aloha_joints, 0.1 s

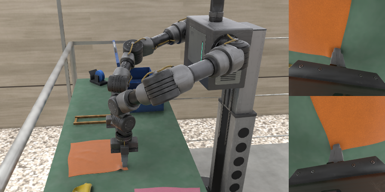R joints 79 -17 -114 54 -67 3 78, 522 69 14, 1 0 -100, 100 -8 1, 0. L joints 86 31 -120 92 -58 -5 57, 516 270 14, 1 0 -100, -100 7 -1, 0. Torso joints 779. Base. Camera 615 1271 786, -16 -90 -41, -98 18 0
[1.502, 0.544, -2.102, 1.611, -1.004, -0.086, 0.989, 0.00, 1.387, -0.290, -1.989, 0.936, -1.165, 0.056, 1.354, 0.00, 0.779, 0.000, 0.000, 0.000]

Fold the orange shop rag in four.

[1.490, 0.554, -2.092, 1.713, -1.020, -0.146, 1.066, 0.00, 1.385, -0.220, -1.947, 1.117, -1.185, -0.029, 1.444, 0.00, 0.779, 0.000, 0.000, 0.000]
